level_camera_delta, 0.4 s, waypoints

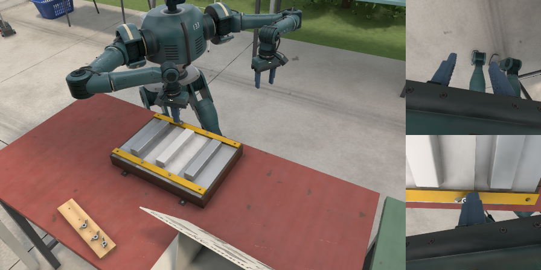R -143 750 950, 1 100 -1, -96 1 29, 0. L 223 698 1103, 0 100 -1, -90 0 -43, 57. Base. Camera 842, -3 66 75, 100 5 0

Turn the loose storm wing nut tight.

R534501512501468501501 L500500500
